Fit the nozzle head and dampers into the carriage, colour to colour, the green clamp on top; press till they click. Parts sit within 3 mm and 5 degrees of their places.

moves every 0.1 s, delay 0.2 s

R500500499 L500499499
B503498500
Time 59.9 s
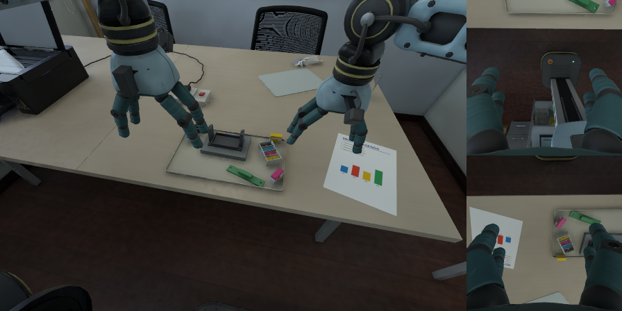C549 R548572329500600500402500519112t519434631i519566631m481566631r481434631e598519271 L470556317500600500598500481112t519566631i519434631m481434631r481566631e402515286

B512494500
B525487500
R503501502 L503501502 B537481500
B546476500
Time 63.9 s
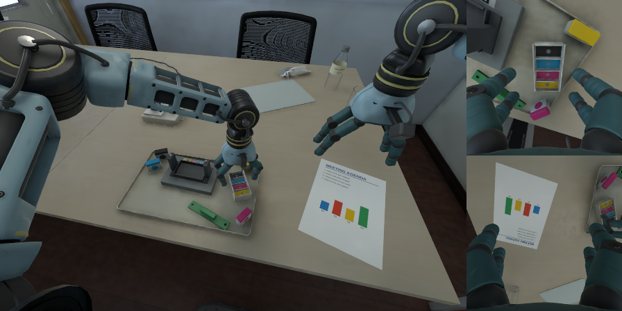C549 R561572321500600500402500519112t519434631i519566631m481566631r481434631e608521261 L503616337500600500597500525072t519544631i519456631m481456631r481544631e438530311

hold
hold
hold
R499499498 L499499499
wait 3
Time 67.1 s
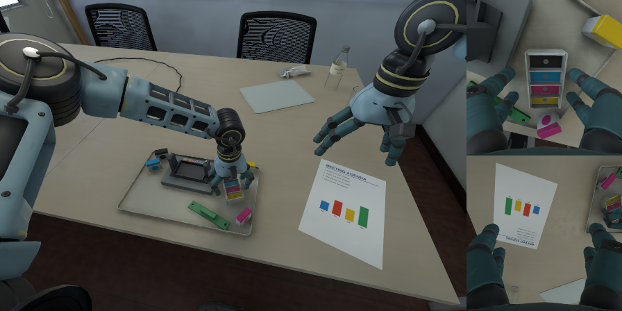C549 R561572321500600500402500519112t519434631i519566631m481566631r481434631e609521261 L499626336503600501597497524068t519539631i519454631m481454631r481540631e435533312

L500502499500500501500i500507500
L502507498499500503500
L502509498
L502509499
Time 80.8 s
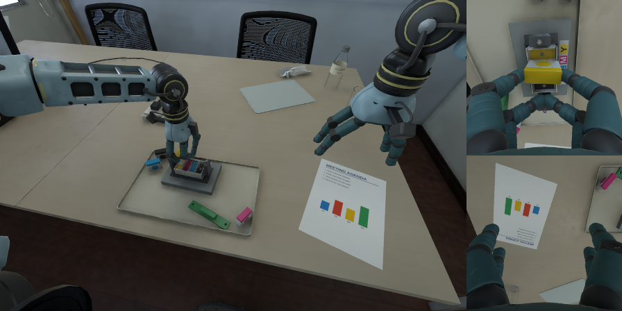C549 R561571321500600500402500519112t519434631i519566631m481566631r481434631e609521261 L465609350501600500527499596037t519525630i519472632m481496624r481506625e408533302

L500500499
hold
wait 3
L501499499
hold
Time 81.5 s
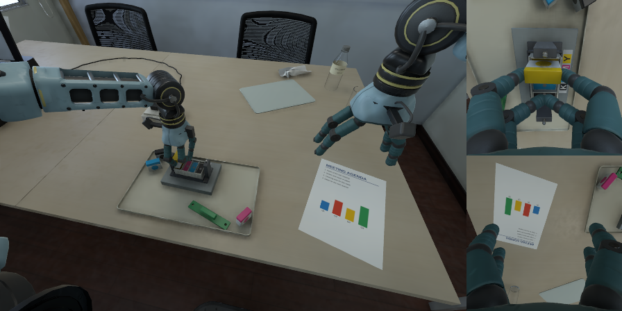C549 R561572321500600500402500519112t519434631i519566631m481566631r481434631e609521261 L463612350500600500523500597037t519525630i519472632m481496624r481506625e407534302

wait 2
L500500500
L500501501499500500500
L501502501498500500500
L501504501
L501506500
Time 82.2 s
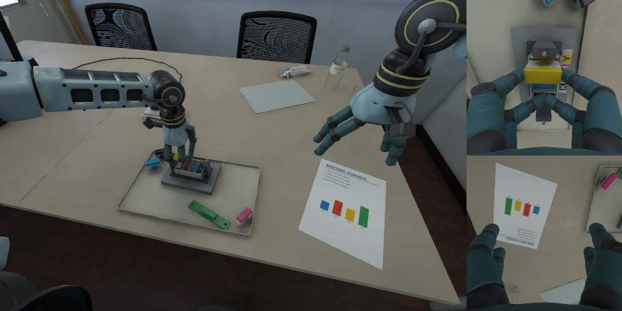C549 R561571321500600500402500519112t519434631i519566631m481566631r481434631e609521261 L463612351500600500523500597037t519525630i519472632m481496624r481506625e408534302

L500507499
L499506499t500467486i500551468m500524483r500475483
L500506499
L500506499
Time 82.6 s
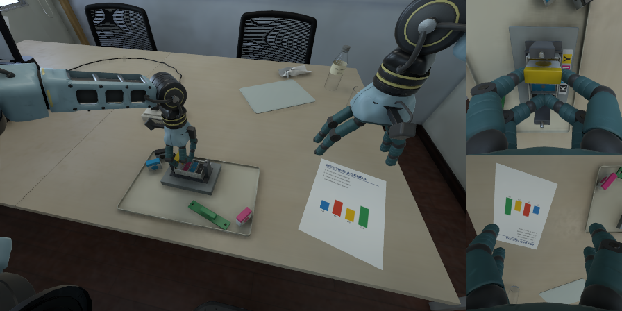C549 R561572321500600500402500519112t519434631i519566631m481566631r481434631e609521261 L463614351500600498523502597037t519525630i519472632m481496624r481506625e409535303

L500507499
L500509499
L500511499
L499513499
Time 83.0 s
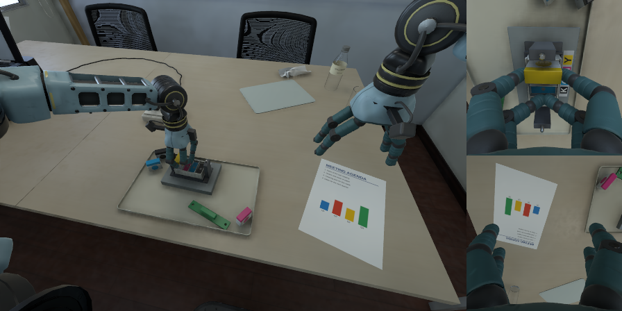C548 R561571321500600500402500519112t519434631i519566631m481566631r481434631e609521261 L463616351500600499523501597037t519525630i519472632m481496625r481505625e409536304

L500514499t500466484i500550470m500523483r500476483
L500516499
L500518499e498514502
L499501500500500499500m500524482r500475482e500499500
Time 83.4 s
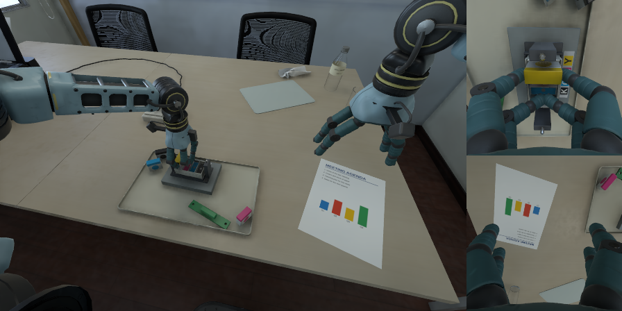C548 R561572321500600500402500519112t519434631i519566631m481566631r481434631e609521262 L463617352499600499523501597036t519525630i519472631m481495625r481505625e410536305

Le499498499
hold
hold
L500502499500500499500
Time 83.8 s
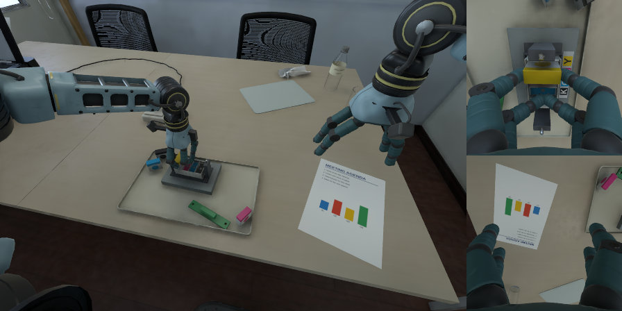C548 R561572321500600500402500519112t519434631i519566631m481566631r481434631e609521262 L463616352498600499523502597037t519524629i519471631m481495625r481505625e410536305

hold
L500502499499500499500t500476491i500540483m500518489r500482489
L500501498t500493498i500513497m500505497r500494497
Lt500501500i500499500m500499500r500501500
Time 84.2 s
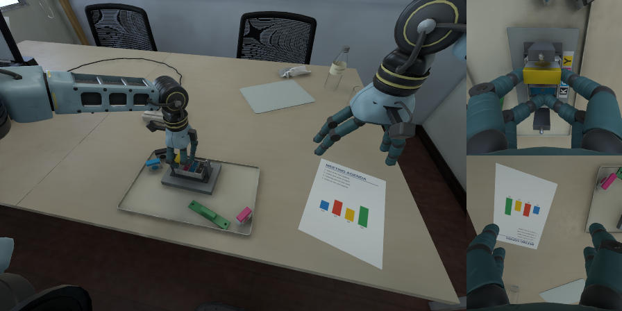C549 R561572321500600500402500519112t519434631i519566631m481566631r481434631e609521261 L463616352499600499523502597037t519524629i519471631m481495625r481505625e410536304

L500500498t500503500i500497500m500497500r500503500
Lt500505500i500495500m500494501r500506501
L500498498t500515501i500486500m500476504r500524504
Lt500514501i500489500m500474505r500526505
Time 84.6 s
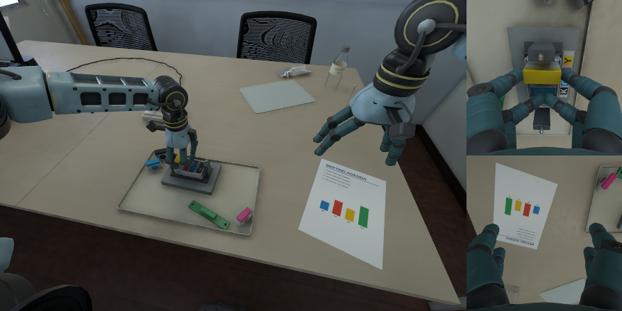C549 R561572321500600500402500519112t519434631i519566631m481566631r481434631e609521261 L463616351499600498523502597042t519526630i519468631m481493625r481508626e409536304

L500497499t500506501i500496500m500478504r500522504
L501494498i500503500m500487502r500512502
L504481495500501499500r500506501
L511469489500503499500m500496500r500504500
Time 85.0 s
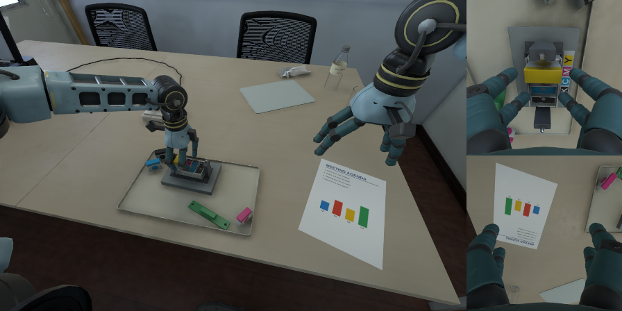C549 R561572321500600500402500519112t519434631i519566631m481566631r481434631e609521261 L463616351500600498523502597065t519540631i519458631m481470630r481531630e409536304

L526467475501508500500
L541475462501514500500
L552488452501517500500
L556500449500519499500
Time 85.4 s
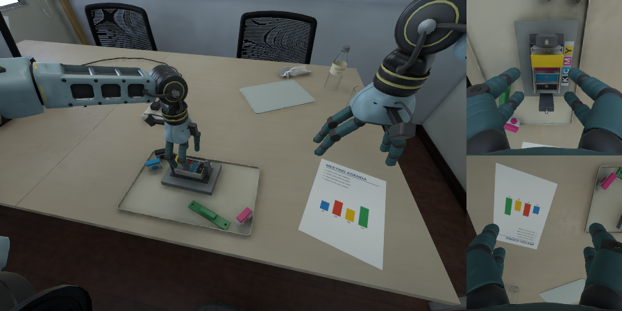C549 R561572321500600500402500519112t519434631i519566631m481566631r481434631e609521261 L467608348500600498527502596060t519538631i519462631m481463631r481537631e409533302

L556509448500519499500e534494514
L555515448500519499500e540496515
L555519449500519499500e545500516
L553522450499518499500e548504515
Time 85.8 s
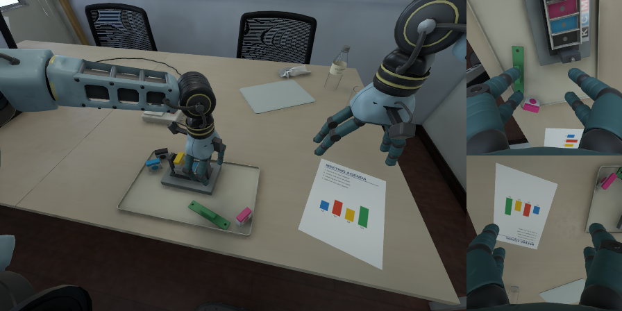C549 R561572321500600500402500519112t519434631i519566631m481566631r481434631e609521261 L485606332500600500546500589060t519538631i519462631m481462631r481538631e416530306

L548523455499516498500
L540523462500513498500
L528522473500509498500
L517519482500505499500
